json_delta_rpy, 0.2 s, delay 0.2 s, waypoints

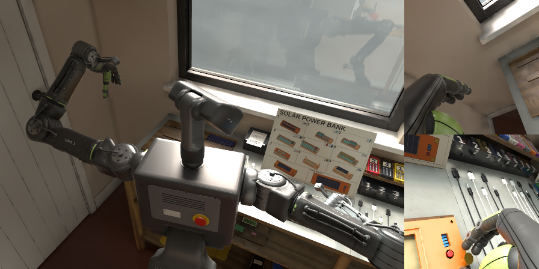R 221 -530 50, 2 -2 -100, 56 -83 2, 22, tips 15 29 124, 24 65 126, 6 67 125, -10 41 63, -22 39 57. L 400 445 395, 0 0 -100, -100 0 0, 96, tips 15 12 123, 21 -106 124, 4 -106 125, -13 -107 122, -28 -104 102. Base. Camera -557 -154 1006, 77 17 -62, 24 -97 3

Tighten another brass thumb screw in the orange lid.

{"right": {"position": {"x": -1.0, "y": -0.5, "z": 0.6}, "rotation": {"roll": -0.7, "pitch": -0.4, "yaw": 30.3}, "grip": 0.22, "thumb": {"thumb_x": -0.3, "thumb_y": -0.4, "thumb_z": -0.1}, "index": {"index_x": 0.0, "index_y": -0.1, "index_z": 0.0}, "middle": {"middle_x": -0.1, "middle_y": -2.0, "middle_z": 0.0}, "ring": {"ring_x": 0.0, "ring_y": 0.0, "ring_z": 3.0}, "little": {"little_x": 0.4, "little_y": 0.2, "little_z": 1.5}}, "left": {"position": {"x": 1.0, "y": -0.4, "z": -0.3}}, "base": {"forward": -0.2, "left": -0.3, "turn_left": 0.0}}
